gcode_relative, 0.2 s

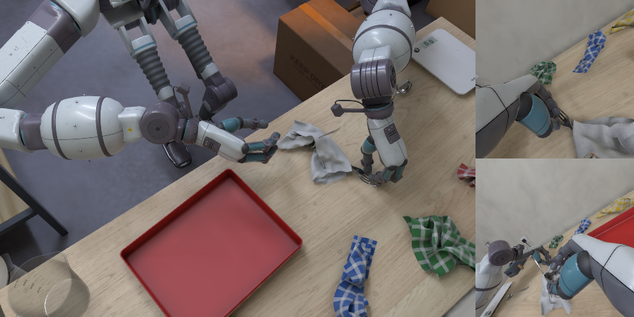R 661 -93 966, 9 94 -32, 100 -10 0, 26, tips 21 35 153, 30 81 154, 6 81 155. L 865 94 870, 1 -6 -100, -100 -1 -1, 5, tips 21 -45 152, 29 -68 152, 6 -72 154. Base. Camera 1069 -467 1790, -41 29 -87, 58 82 0

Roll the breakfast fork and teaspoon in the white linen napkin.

T1 G91 G1 X0.0 Y0.0 Z0.0 A0.0 B0.0 C0.0 S25.9
T2 G91 G1 X0.0 Y0.0 Z0.0 A0.0 B0.0 C0.0 S9.4
